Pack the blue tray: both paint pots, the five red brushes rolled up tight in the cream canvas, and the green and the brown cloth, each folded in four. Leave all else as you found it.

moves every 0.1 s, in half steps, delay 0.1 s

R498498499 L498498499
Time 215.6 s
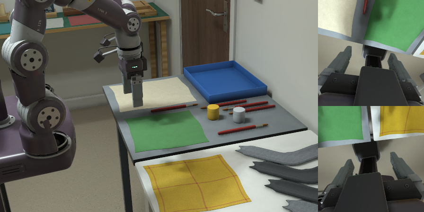C525 R476636553500600500534500406094e425545520 L468645619499600500534500406094e411550608

R499498497500502500500
R503496495499504497500
R507494490499510494500
R511490483498516489500
R515486477497522486500e485492490
R520484473497526486500e485492490
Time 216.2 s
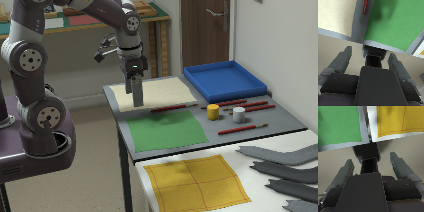C525 R478635551505600498525497403094e423545518 L468645619499600500534500406094e411550608

R521482471495528485500e487492491 Le502500501
R521484471496526483500e485496490
R521482471496526483500
R520482470496528483500
R520482470496528483500
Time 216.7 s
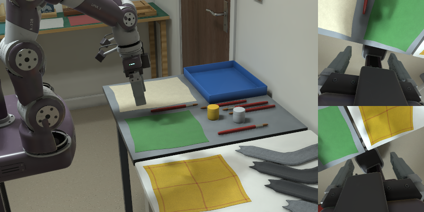C525 R484631543518598493500493400094e419544516 L468644619499600500534500406094e412549608

R520482470495526485500
R521482471495526485500
R521482471495528482500
R520482470495528482500
R520482470496526483500
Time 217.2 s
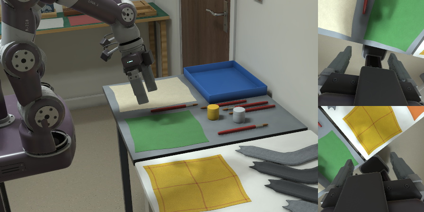C525 R489626536529594484474491404094e417544515 L468644619499600500534500406094e411549608

R520482470495526485500
R520482470495528485500
R520482470496528483500
R518482469496528483500
R518482469496526483500
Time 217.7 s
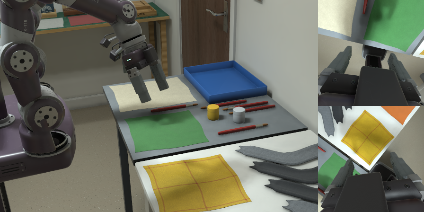C525 R495622528536589473451494413094e417544515 L468644619499600500534500406094e411549608

R518480469495526485500
R519482472495526485500
R516484475495524485500
R511488479498518489500
R505492484498512492500
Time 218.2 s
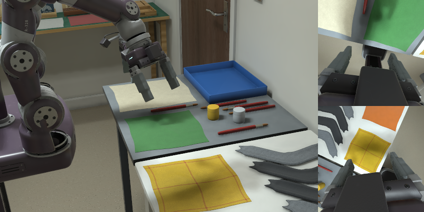C525 R500618520540583461432499427094e418544516 L468645619499600500534500406094e411549608

R503496492
R499498497
hold
hold
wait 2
B500501500
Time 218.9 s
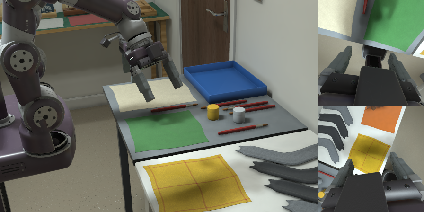C525 R500617519541582460429500429094e418544516 L468644619499600500534500406094e411549608

B503508499
B507519497
B511533494
B515544493
B518553491
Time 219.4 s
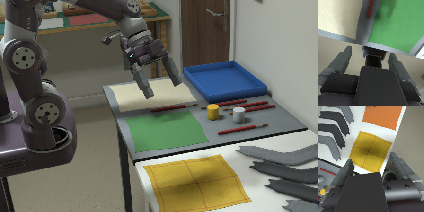C525 R500617530540582459428501430094e418544528 L469644630499600500533501405094e412549621

B520558490
B521561490
B521560491
B519556491
B517548492
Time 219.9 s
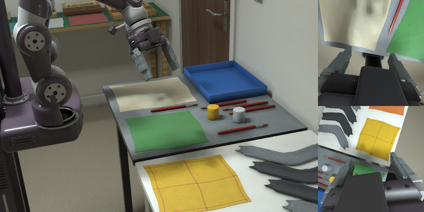C525 R499617559539582457426500433094e417544559 L472645661499600500529500404094e414549652

B513538493
B509527495
B505514498
B507504500
B518499500
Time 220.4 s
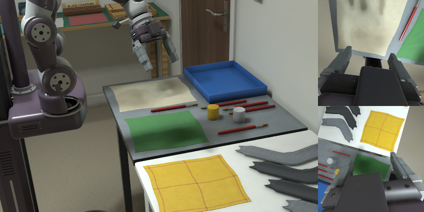C525 R499617571538582457425500434094e417544572 L473644672499600500528500404094e416549665

B534499499
B548500499
L512506508 B556500499
B556500499
B550500499
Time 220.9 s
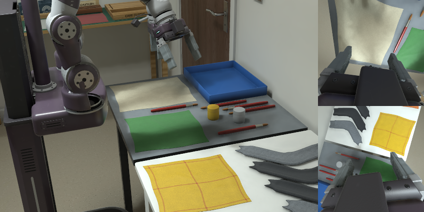C525 R523618577538582457425500434094e440544578 L497645679499600500528500404094e439549671

B537500499
B521500499
hold
hold
hold
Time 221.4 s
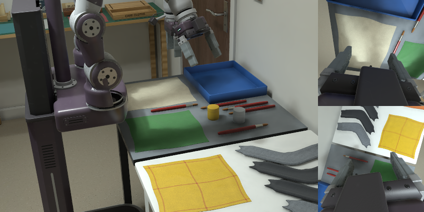C525 R531617579538582457424501434094e449544581 L506644681499600500527500404094e449549674

hold
hold
hold
hold
hold
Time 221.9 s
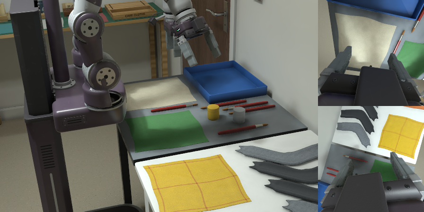C525 R532618579538582457424500434094e450544581 L507645681499600500527500404094e449549674

hold
hold
R501504503500498500500 L495500504500504500500
R500508507500494500500 L492502509498508499500
R500518514500488500500 L485502516498516496500
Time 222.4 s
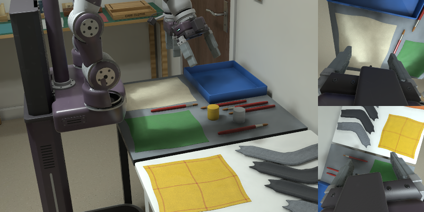C525 R532618579538582457426500433094e450544581 L506645682499600500525500403094e449549674

R499526521502482501496 L479504522499524494500
R500532526501478503500e509492504 L471506526499530494500e486498503
R500536529501474503497e511494505 L468508531498534496500e476498508
R502538530502474501500e511498505 L468508534497536493500e476498508
R502540530502474501500e511504505 L468508534497536493500e477498509
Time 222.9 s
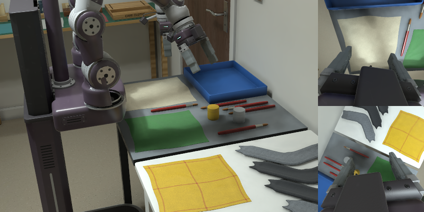C525 R533627586545583466440499420088e452543582 L499647689504600496498496400094e443548676

R502538530502474501500e513502506 L467506533499536494500
R502540530501474503496e516502508 L467508533499536494500
R502538530501474503500e516504508 L468508531499534494500
R502538530502474501500e520502510 L469506532498534496500
R502538530502474501500 L468508531498536496500
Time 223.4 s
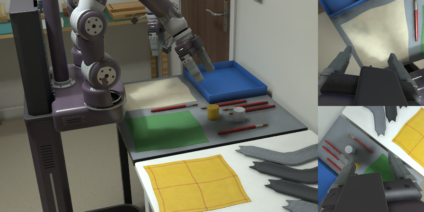C525 R533638594550584478461499408084e457544584 L491649697507599492466495406094e438548678

R502538530502474501496 L468508531497536493500
R499540531502474501500e511508505 L467508533499536494500e496496514
R499538531501474503500e523510513 L467508533499536494500e501496510
R502538530501474503500e525512514 L468508531498536496500
R502538530502474501496e526512515 L469508532498536496500
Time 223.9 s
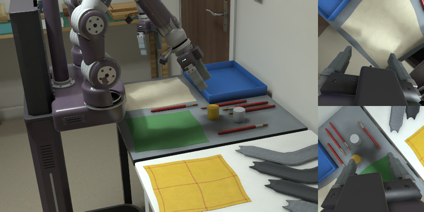C525 R534648602552585490483499401080e463547588 L482651705509599486438495422094e437548682

R500538529502474501500 L468508531498536496500
R499538531502474501500 L465506532499536494500
R499538531502474501500 L465508532499534494500
R499538531501474503496 L468508531499534494500
R500538529501474503500 L468508531498536496500
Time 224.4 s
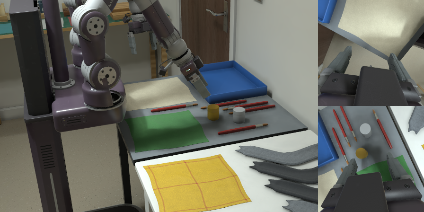C525 R534659610551586503507499400072e469553591 L474654714509598480416497445094e436549687

R500538529502474501500 L468508531498536496500
R500534526502476501500 L469506530498532496500
R497528522502480501500 L472506525498528496500
R499520516500486500500 L479504517499520497500
R501512510500490500497 L486502510501512498500
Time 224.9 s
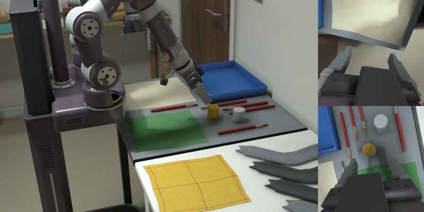C525 R534668617548587512525500403072e470561592 L467656721507597475405500470094e437551693

L493500503500506500500
hold
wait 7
L499498497
R499498497
hold
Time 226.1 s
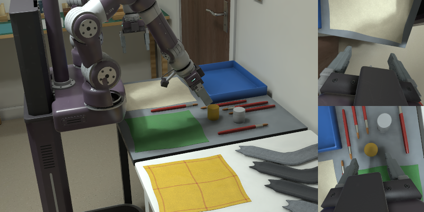C525 R534669617548587514528500404069e470561591 L466656721507597475404499472094e437551693

L498498499
R498500499
R500504500
R504508501
R511516502
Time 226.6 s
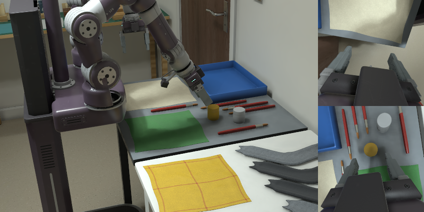C525 R535669617548587514528500404069e471562592 L466656721507597475404500472094e437551693

R515526503500500500497
R519534503
R521538504
R521538504501500498500
R521538504
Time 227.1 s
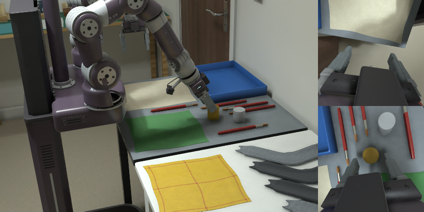C525 R540679618548587513528500404066e476571594 L466656721507597475404500472094e437551693

R519534503
R518530502501500498497
R513522502
R506512502
R502504501
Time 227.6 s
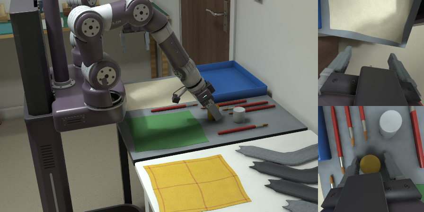C525 R544686619548586514528500404063e479579595 L466656721507597475404499472094e437551693

hold
hold
R501498498500500500467
hold
hold
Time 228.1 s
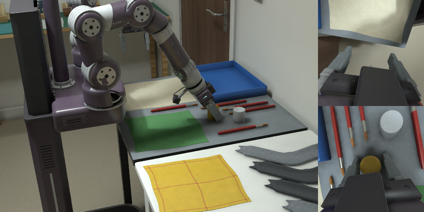C525 R544686619548586514528500404044e479579595 L466656721507597475404499472094e437551693

hold
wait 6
R498490499
R498476499
R498456499
R497440501
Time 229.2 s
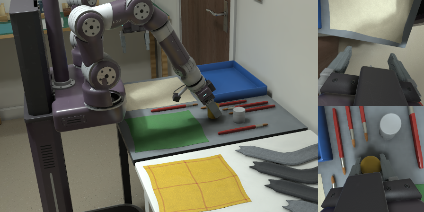C525 R544681619549586514528500404044e479575595 L466656721507597475404499472094e437551693

R502436508
R510440521501498503500
R523460541
R536478559500496500500
R544490572501494498500
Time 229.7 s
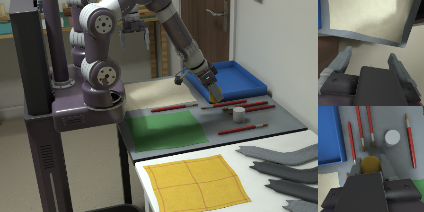C525 R548670627547587514529500404044e485563600 L466656721507597475404500472094e437551693

R545492577501492498500
R544494579501494498500
R545494577501494498500
R547494578501494498500
R546494580501494498500
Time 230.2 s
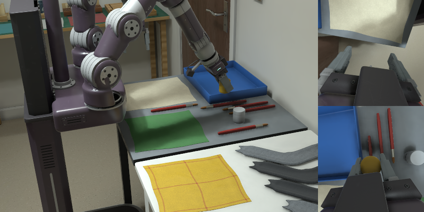C525 R560670647546587516534499406044e496566613 L466656721507597475404500472094e437551693

R546492580503494499500
R546492580504492498500
R546494580504492498500
R546494580501494498500
R547492578501494498500
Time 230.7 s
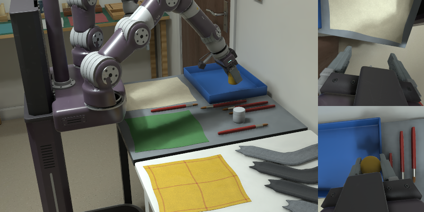C525 R572670668545587519539500408044e501578623 L466656721507597475404500472094e437551693

R545492577502494497500
R545492577504494498500
R544496576504494498500
R538508566501494498500
R531524551501494498500
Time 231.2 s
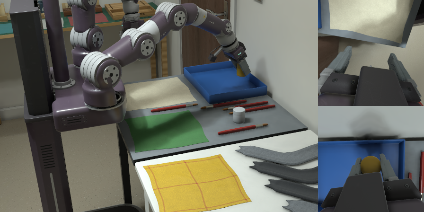C525 R583671687544587521544500410044e507600632 L466656721507597475404500472094e437551693

R519542529
R508550510
R502540501502500497500
R501526498
R499510497
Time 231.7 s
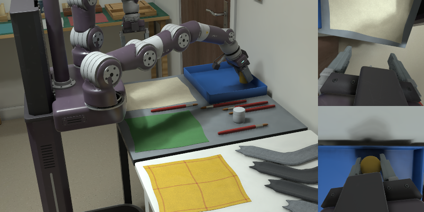C525 R585682691544587523545500411044e508615634 L466656721507597475404499472094e437551693

R499502497
hold
hold
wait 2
R498496496
hold
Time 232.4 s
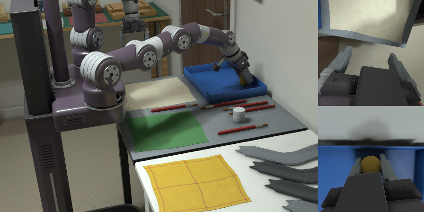C525 R585683691544587523545500411044e508616634 L466656721507597475404499472094e437551693

R498496496
hold
hold
hold
R497500498
R497504498
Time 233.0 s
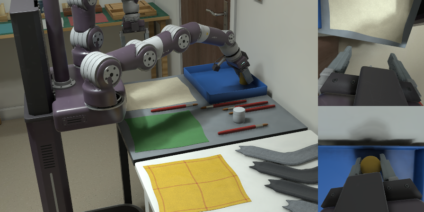C525 R585683691544587523545500411044e508615634 L466656721507597475404499472094e437551693

R498506496
R499506497
R499504497
R498504499
R497502498
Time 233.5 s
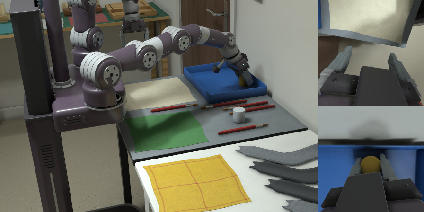C525 R585685691545587523545500411044e508617634 L466656721507597475404499472094e437551693

R497506498
R499498497500500500500
R498498496
hold
hold
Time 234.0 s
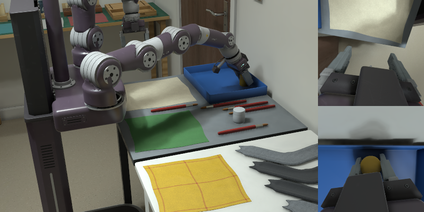C525 R585685691545586523545500411044e508616634 L466656721507597475404499472094e437551693

hold
hold
R498498499500500500518
hold
hold
R498496496
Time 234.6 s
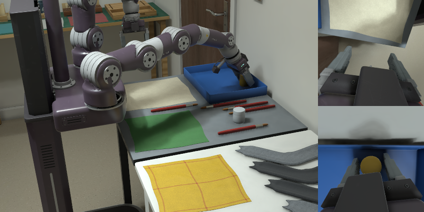C525 R585685691545587522545500411062e508617634 L466656721507597475404499472094e437551693

hold
hold
hold
hold
R495490497
R490478493
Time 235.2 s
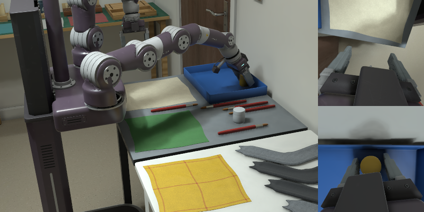C525 R585684691545587523545500411062e508615634 L466656721507597475404499472094e437551693

R482460488
R473444483
R468434476
R466436471501502503500
R468450453
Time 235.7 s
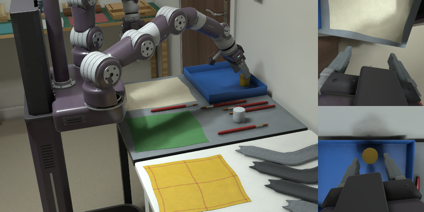C525 R579671687545586523545500411062e504594631 L466656721507597475404499472094e437551693

R472468436499504502500
R476484423499506502500
R479492415499508502500
R477498411499508502500
R478498409498506499500
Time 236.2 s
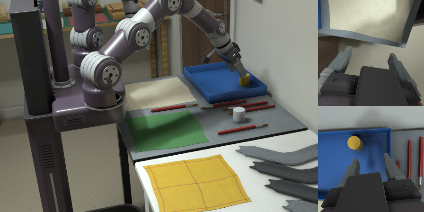C525 R572667668545587521540501409062e501576621 L466656721507597475404499472094e437551693

R480498410498506499500
R480498410499506502500
R480498410499506502500
R480500410499508502500
R480498410500508500500
